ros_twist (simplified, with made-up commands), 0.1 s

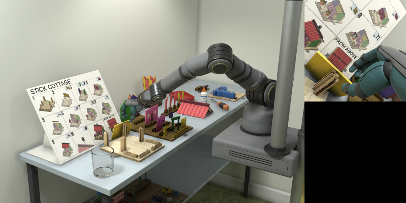R 582 180 83, 30 -3 -95, 95 -10 30, 24, tips 13 21 104, 18 57 105, 3 58 105. Base. Camera -380 1413 653, 53 -79 -30, -83 -56 0

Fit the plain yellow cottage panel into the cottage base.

twist: {linear: {x: 0.009, y: 0.005, z: -0.035}, angular: {x: 0.00, y: 0.00, z: 0.00}}
gripper: {position: 0.024}
thumb: {thumb_x: 0.000, thumb_y: 0.000, thumb_z: 0.000}
index: {index_x: 0.000, index_y: 0.000, index_z: 0.000}
middle: {middle_x: 0.000, middle_y: 0.000, middle_z: 0.000}
cmd_vel: {linear: {x: 0.000, y: 0.000}, angular: {z: 0.00}}
